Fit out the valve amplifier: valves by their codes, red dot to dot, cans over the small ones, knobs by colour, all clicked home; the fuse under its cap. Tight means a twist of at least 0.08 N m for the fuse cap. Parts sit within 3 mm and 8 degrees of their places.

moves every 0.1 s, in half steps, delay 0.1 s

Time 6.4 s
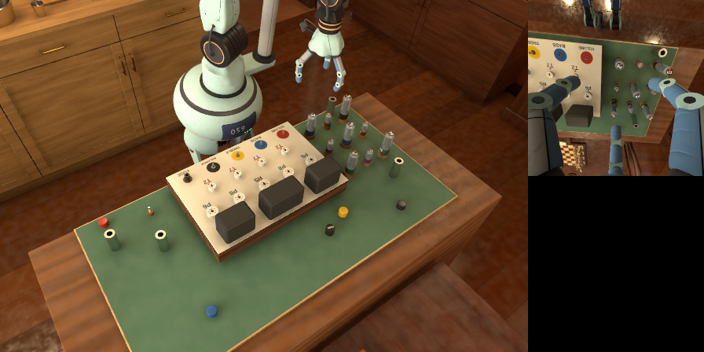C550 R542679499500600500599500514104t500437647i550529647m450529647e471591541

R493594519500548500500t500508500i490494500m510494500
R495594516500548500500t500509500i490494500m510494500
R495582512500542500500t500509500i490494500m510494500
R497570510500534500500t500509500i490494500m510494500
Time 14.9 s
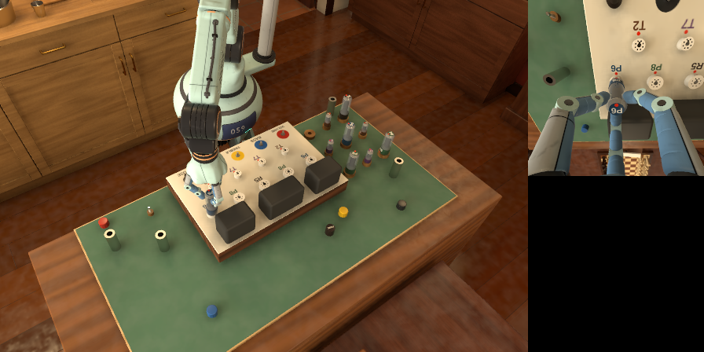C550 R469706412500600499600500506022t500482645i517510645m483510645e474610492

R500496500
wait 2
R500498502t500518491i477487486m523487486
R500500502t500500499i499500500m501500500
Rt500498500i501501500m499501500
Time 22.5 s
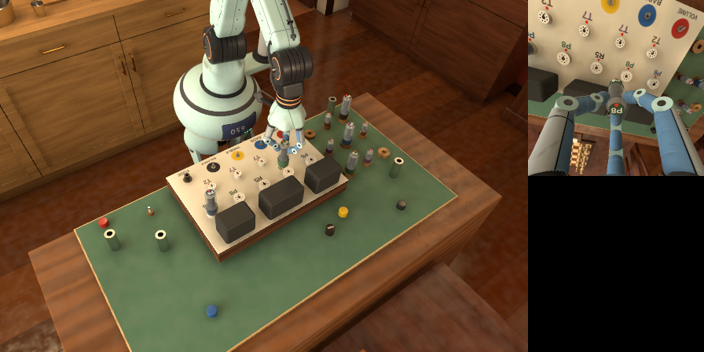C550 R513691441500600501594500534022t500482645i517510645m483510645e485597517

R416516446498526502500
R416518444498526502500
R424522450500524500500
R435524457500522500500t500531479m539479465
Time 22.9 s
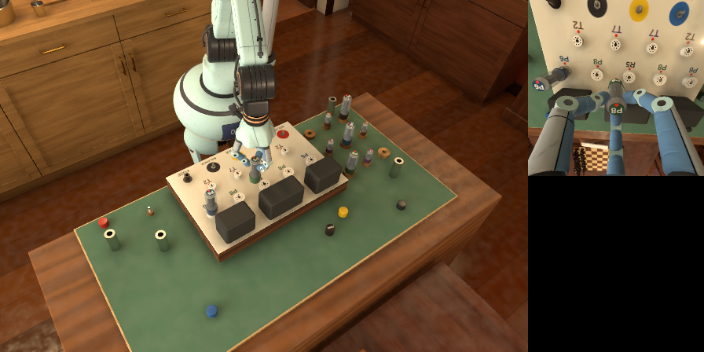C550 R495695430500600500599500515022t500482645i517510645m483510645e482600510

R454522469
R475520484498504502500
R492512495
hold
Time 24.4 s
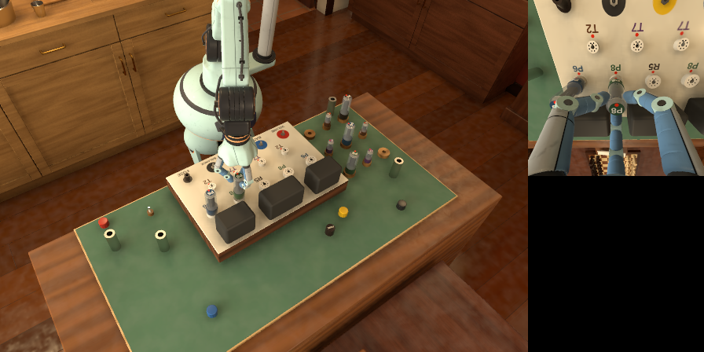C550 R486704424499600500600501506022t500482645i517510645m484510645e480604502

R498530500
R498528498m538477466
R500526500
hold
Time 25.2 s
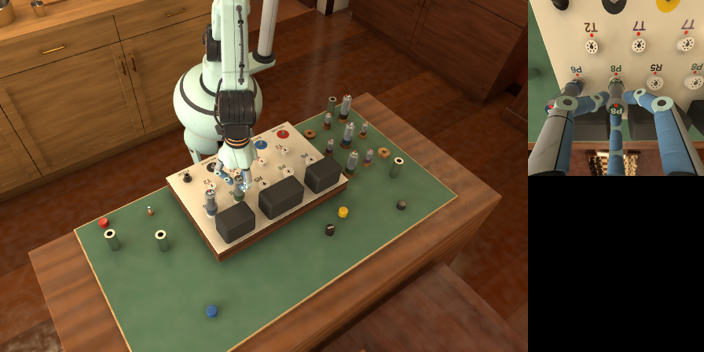C550 R486706424499600500600501507022t500481644i517510645m484510645e480604501

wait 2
R500498500t500517491i477487486m522487486
R500500500t500500499i499500500m501500500
Rt500498500i501501500m499501500
Rt500497500i503502500m497502500
Rt500490500i509505500m491506500
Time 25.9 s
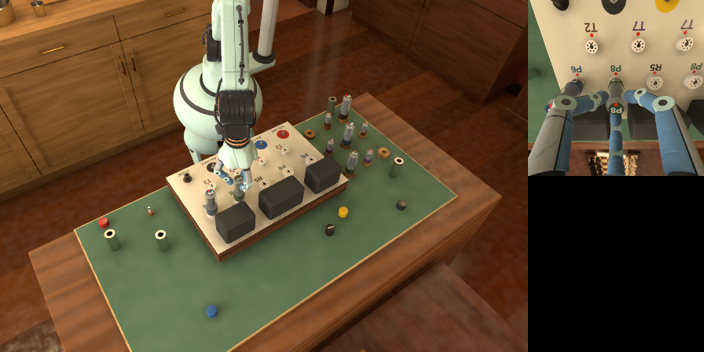C550 R486706424499600500600501506026t500479645i518511645m482511645e480604501

R500496500t500486502i512507501m488507501
R500474502t500490502i509505501m491505501
R506450506
R529450532500498500500
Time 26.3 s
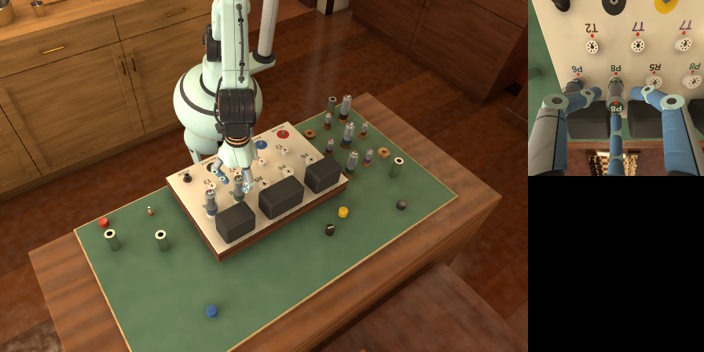C550 R486704424499600500600501506050t500466646i529517646m472517646e480604502

R553462562500496500500
R566482579500496500500
R571498585502496500500
R571506585502494500500
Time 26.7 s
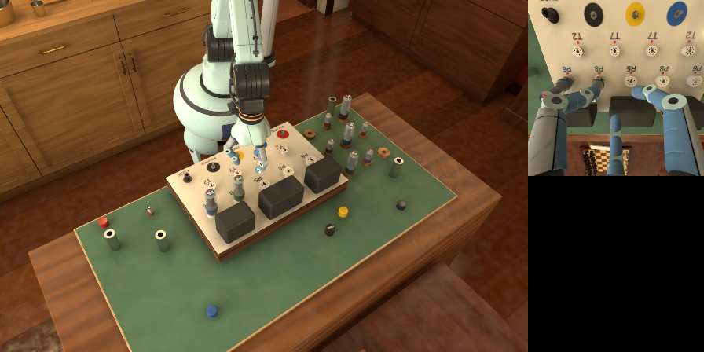C550 R496695436499600499600501509053t500466647i530517646m471517646e482598514

R570508583
R570510583502496498500
R570510583502494498500
R570510583
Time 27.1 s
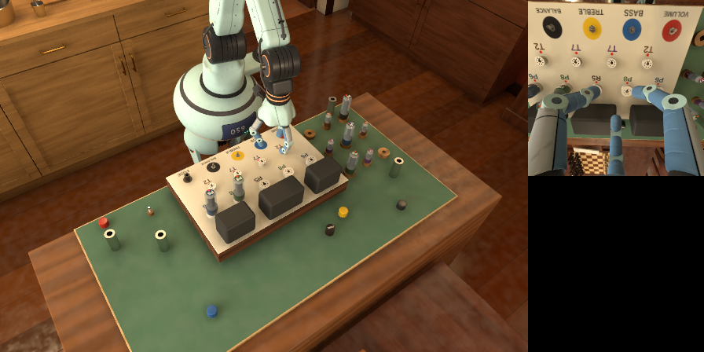C550 R511697454499600499599501512053t500466647i530517646m471517646e482594525

R573510585502496500500
R572510583502494500500
R570508583502494498500
R571510585502496498500
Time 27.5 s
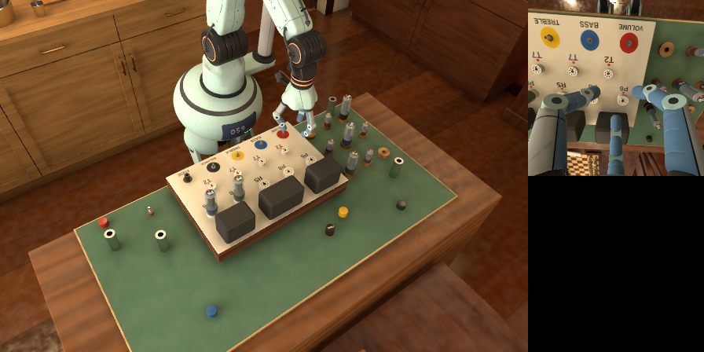C550 R527699472499600499599502516053t500466647i530517646m471517646e482593532

R573510585502496498500
R572510583502496498500
R572510583502496498500
R573510585502494500500
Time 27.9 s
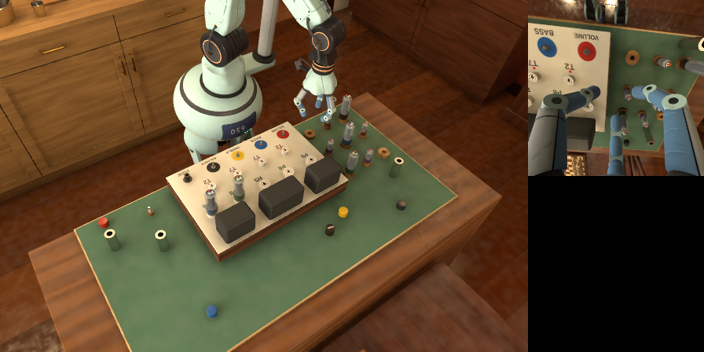C550 R543701491499600499598501519053t500466647i530517646m471517646e483593533

R572510583
R575510585502496498500
R572510583502494498500
R568512579
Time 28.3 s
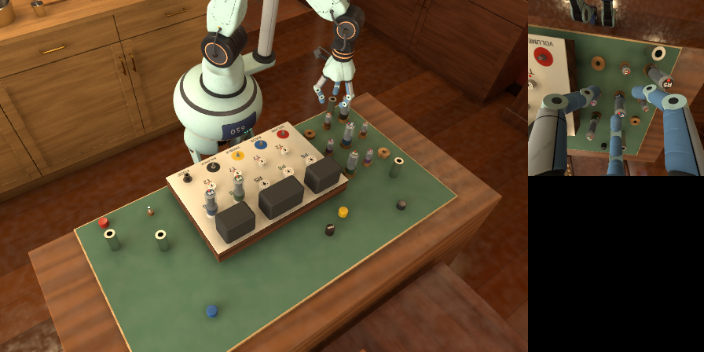C550 R558703509499600499597501522053t500466647i530517646m471517646e490594533

R559518570502496500500
R544520549
R526518526
R509512511
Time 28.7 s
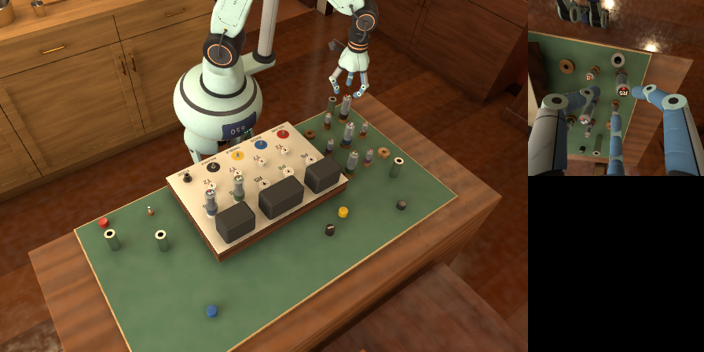C550 R571707524499600499597501525053t500466647i530517646m471517646e500597534

R502504504
hold
hold
hold
R500526498t500512500i490494500m509494500
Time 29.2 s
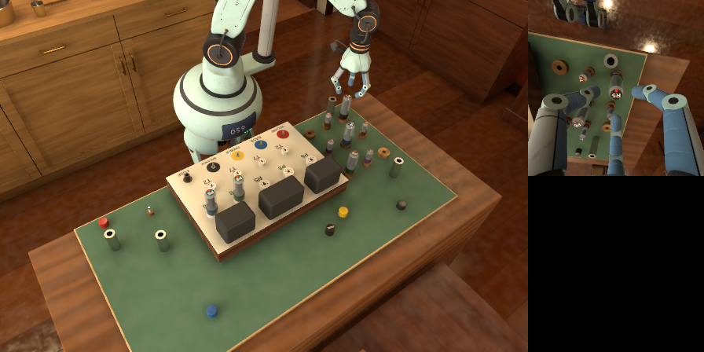C550 R572708526499600500597501525053t500466647i530517646m471517646e501597534

R500548498
R500548500t500513500i490494500m510494500
R500534500500500498500t500506500i494497500m509495500
R498520500t500505500i496498500m504498500
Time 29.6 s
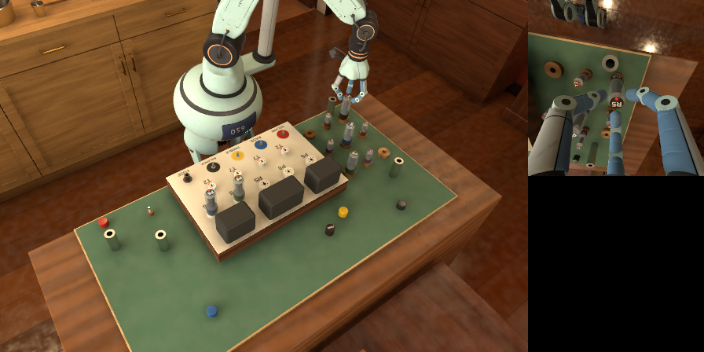C550 R572716525499600500597501525031t500478647i521512646m479512646e505599533

Rt500502499i499499499m501500499
Rt500514493i483490491m516491491
Rt500525485i469482478m530483478
Rt500527483i466480474m533481475
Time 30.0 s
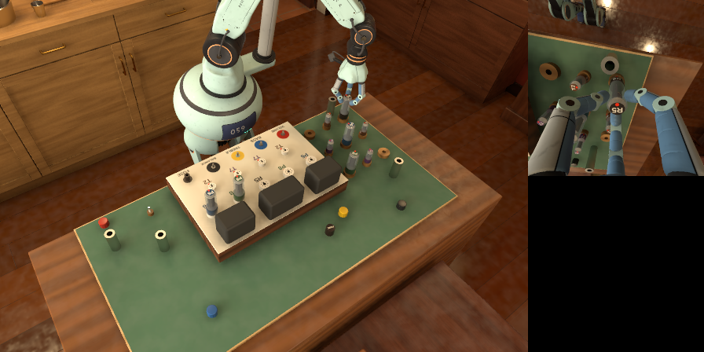C550 R572718525500600500597500525025t500481646i519511646m482511646e506600533

R500494500t500526484i467481475m532482476
R500474498t500527484i466480474m533481475
R498450494t500527483i465479472m534480474
R484430479500504500500t500528483
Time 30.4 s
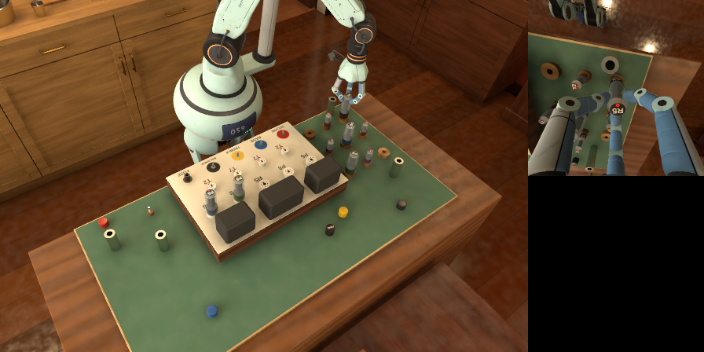C550 R572716525500600500597500525023t500483645i518511646m483510645e505599533

R469424458t500529481i463478469m536480471
R453444439500504500500t500532479i461477465m538478467
R442466424500506500500
R437482417500506502500
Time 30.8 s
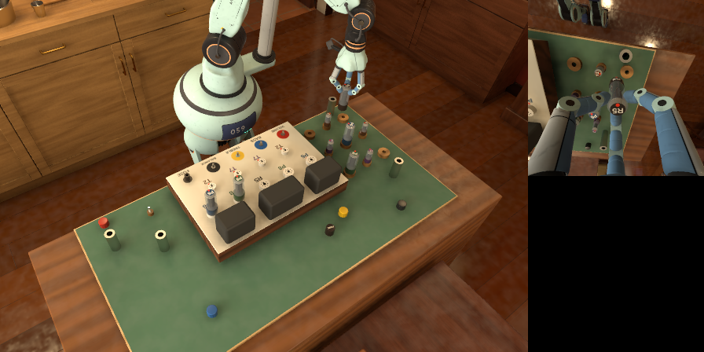C550 R566702517500600500597500523022t500483645i518511646m483510645e493595533

R435490415500506502500t500531479
R435496417
R435496415498504502500
R435494415498506502500
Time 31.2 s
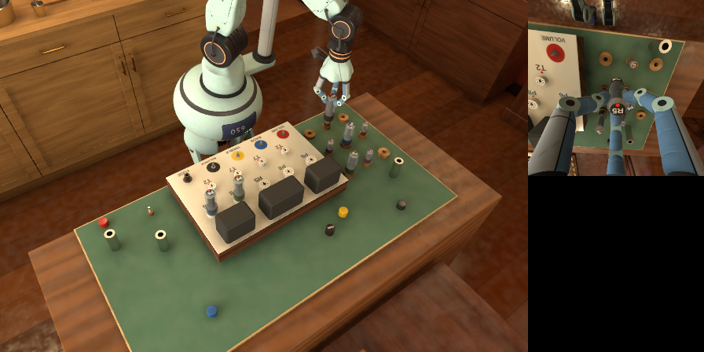C550 R552699499500600501598499519022t500483645i518511645m483510645e485593533

R433496415498506500500
R433496415498504500500
R435496415498504502500
R437496415498506502500
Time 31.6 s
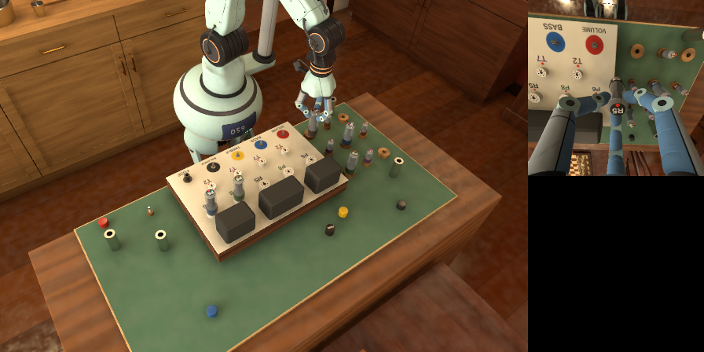C550 R537697480501600501599499515022t500483645i518511645m483510645e482593532

R435496415498506502500
R435494415498504502500
R433494413498504502500
R433496413498506502500
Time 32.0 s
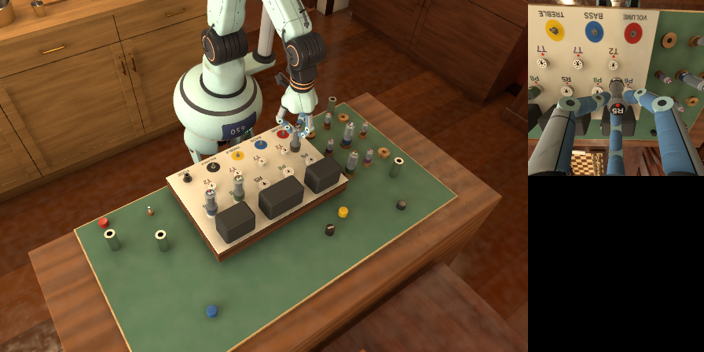C550 R523696462500600501599500512022t500483645i518511645m483510645e483594528

R435498415498506500500m538479468
R442500420498504500500
R447504430498504502500
R462510451
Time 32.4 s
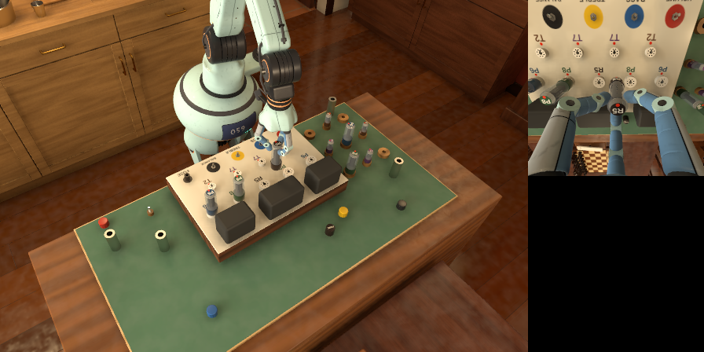C550 R509695444500600500600500508022t500483645i518511645m483510645e484597518

R478514472
R491510489
hold
hold
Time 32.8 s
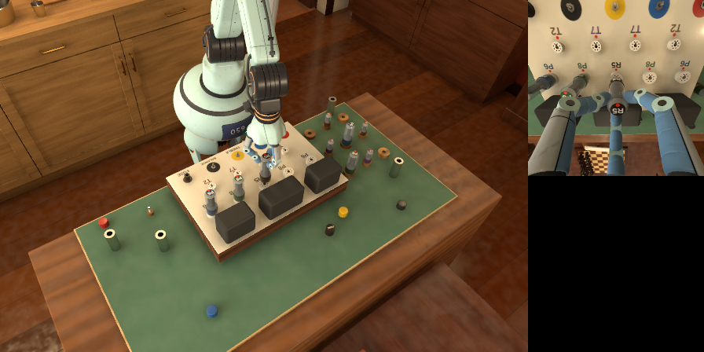C550 R503697436500600500600500507022t500483645i518511645m483510645e484599513

hold
hold
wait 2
R498510502
R498518502500502500500
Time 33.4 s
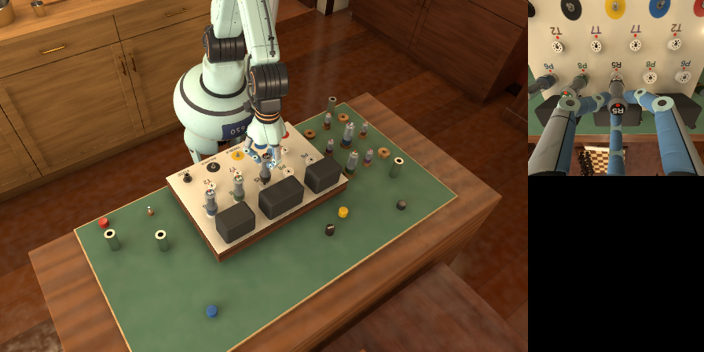C550 R503697436499600500600501507022t500483645i518511645m483510645e484599513

R500524502
R500524500
R500526500t500531480i461476464
R500530500
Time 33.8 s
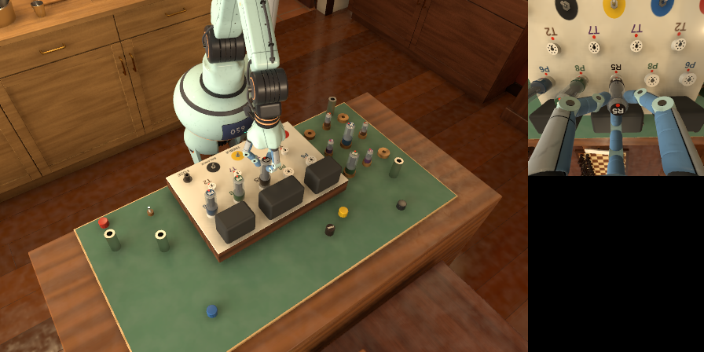C550 R503702437499600499600501506022t500483645i518511645m483510645e484600511

R500530502t500531479i460476463m539479466
R500530500t500532478i461477466m538477466
hold
hold
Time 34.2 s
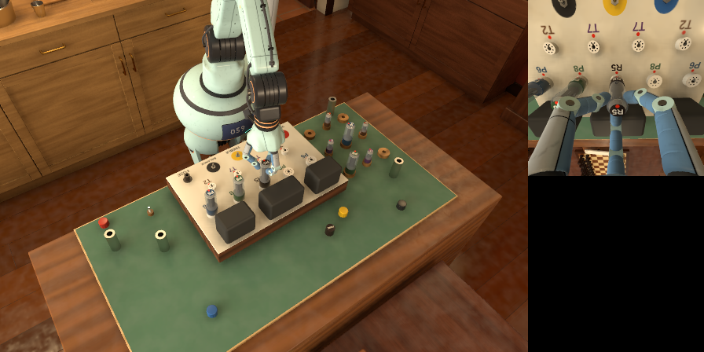C550 R503704436500600499600500506022t500483645i517511644m483510645e485600510

R500510502
R500498502
R500496502502500500500
hold
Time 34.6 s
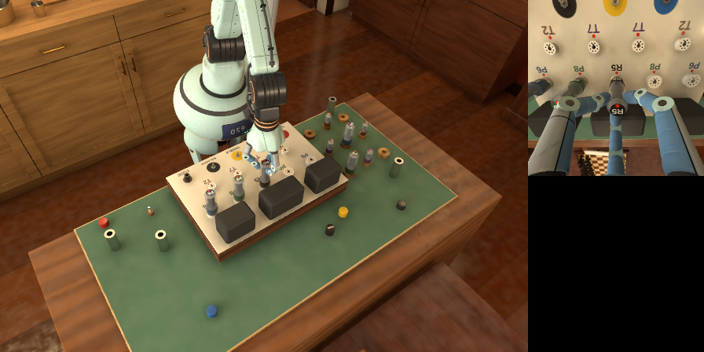C550 R503704436499600499600501506022t500483645i517511645m483510645e484600511

hold
R500500502t500525485i468481477m532482477
Rt500509496i488493494m512493494
Rt500499500i501500500m499500500
Rt500497500i502501500m498501500
Rt500496500i504502500m497502500
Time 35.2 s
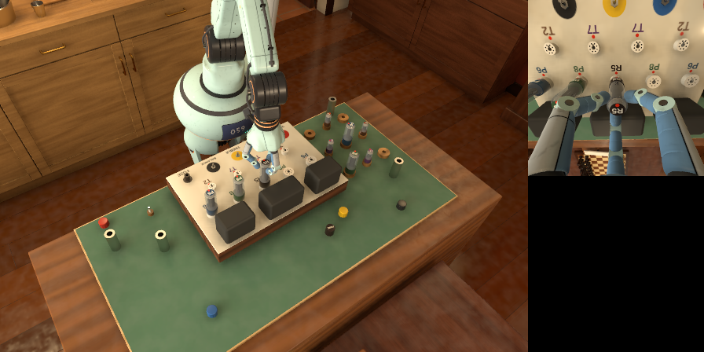C550 R503703437500600500600500506026t500481646i519512646m481510646e484600511

R500498500t500485500i512506500m489507500
R500478500t500485501i511506501m487508501
R506456502500502500500t500490501i507504501m492505501
R533452514500514500500m498502501
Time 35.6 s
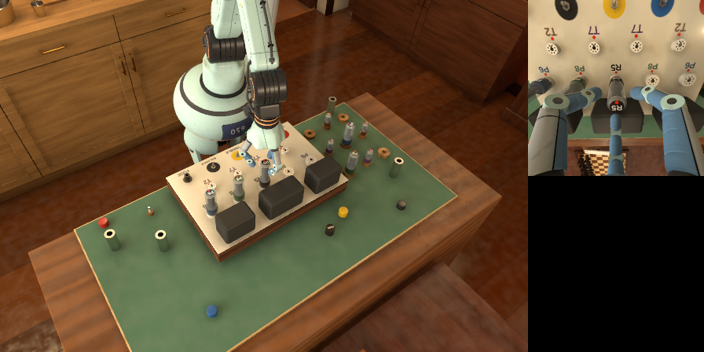C550 R503700437500600500600500506051t500467646i529517646m470517646e484600511

R564462525500526500500m501500500
R583486532500532500500
R591504535500534500500
R591514537500532500500
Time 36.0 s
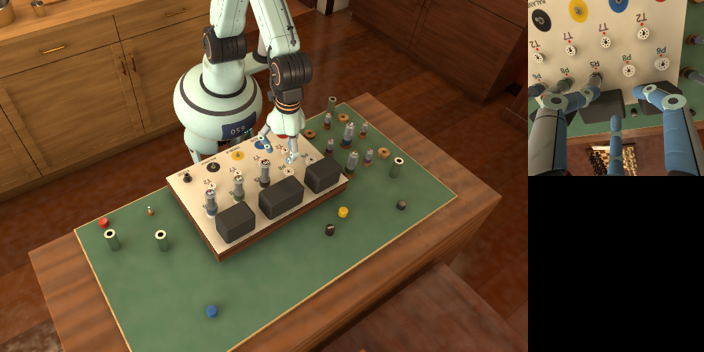C550 R518694442499600500599501486053t500466647i530518647m470517646e486598516

R591518537500532498500
R591518535500532498500
R595518537502534498500
R593518537502532498500
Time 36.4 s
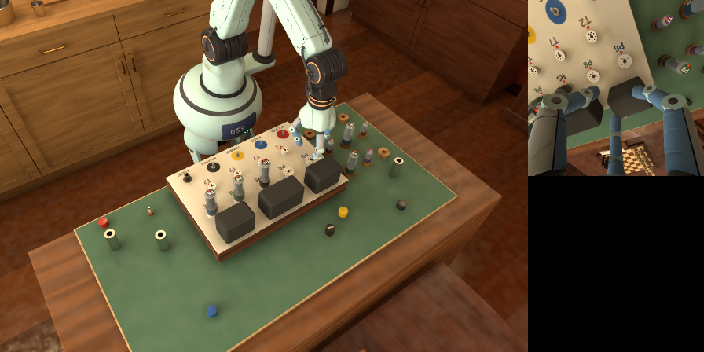C550 R538698450499600499593501462053t500466647i530518647m470517646e492600515

R591518537500532498500
R589518537500534500500
R587522536500532500500
R577530530500528498500
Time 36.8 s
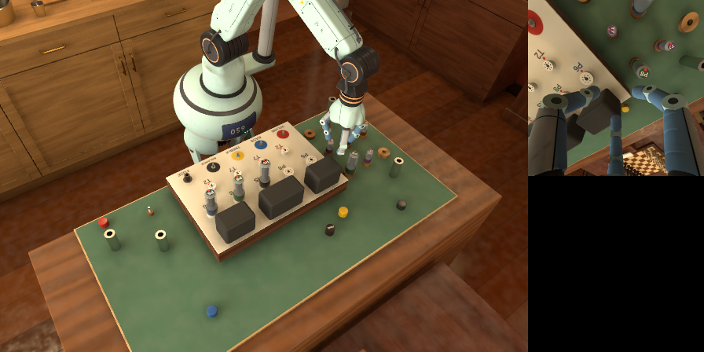C550 R558702459499600500580501440053t500466647i530518647m470517646e501603514

R562534525500524498500
R537532515500514498500
R515526507500506498500
R504516502
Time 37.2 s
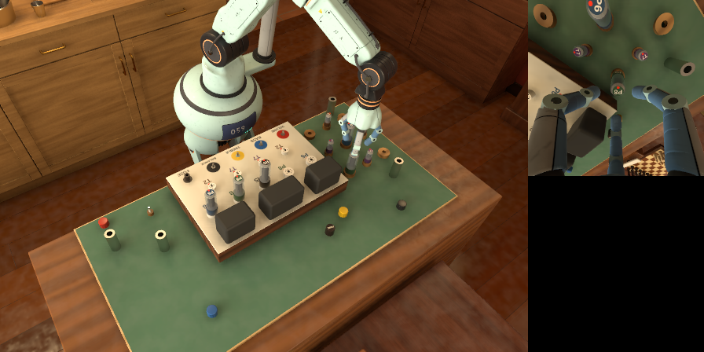C550 R570709463499600500571500429053t500466647i530518647m470517646e509608512

hold
hold
hold
hold
R500526500t500512500i490494500m510494500
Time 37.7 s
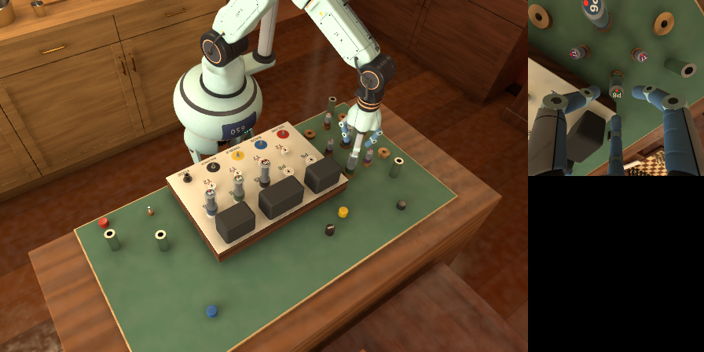C550 R570710463500600500570500429053t500466647i530518647m470517646e510608512

R500550500
R500550500t500512500i489494500m510494500
R500536500t500505500i495497500
R498518500t500505500i495497500m504498500
